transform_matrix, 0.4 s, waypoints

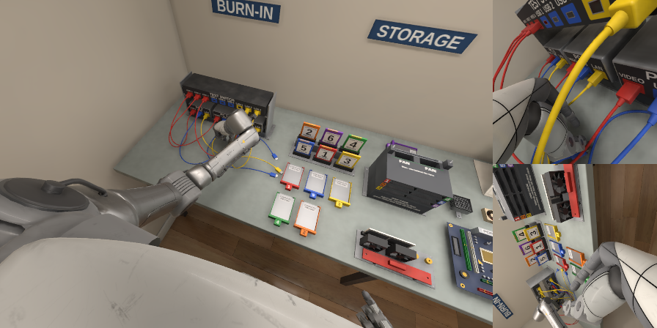R 230 -224 199, 62 71 32, 49 -4 -87, 9, tips 16 33 135, 16 68 135, 7 47 80, -11 44 71. L 682 353 23, 4 -2 -100, -34 -94 0, 6, tips 16 -35 134, 16 -67 136, 7 -48 80, -11 -44 71. Base. Head 22 55. Camera 119 27 747, 53 22 -82, 38 -93 0
right matrix: 0.611 0.486 0.624 0.230 -0.698 -0.040 0.715 -0.224 0.372 -0.873 0.315 0.199; gripper: 0.009; thumb: 0.016 0.033 0.135; index: 0.016 0.068 0.135; middle: 0.007 0.047 0.080; ring: -0.011 0.044 0.071
left matrix: 0.938 -0.344 0.036 0.682 -0.343 -0.939 -0.017 0.353 0.040 0.004 -0.999 0.023; gripper: 0.006; thumb: 0.016 -0.035 0.134; index: 0.016 -0.067 0.136; middle: 0.007 -0.048 0.080; ring: -0.011 -0.044 0.071
base: 0.000 0.000 0.000
head: 0.385 0.959

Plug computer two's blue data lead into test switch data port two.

right matrix: 0.611 0.487 0.624 0.230 -0.698 -0.040 0.715 -0.224 0.373 -0.872 0.315 0.199; thumb: 0.015 0.032 0.134
left matrix: 0.938 -0.344 0.039 0.679 -0.343 -0.939 -0.017 0.343 0.043 0.002 -0.999 0.020; gripper: 0.011; thumb: 0.015 -0.030 0.135; index: 0.016 -0.070 0.136; middle: 0.007 -0.047 0.080; ring: -0.011 -0.043 0.070
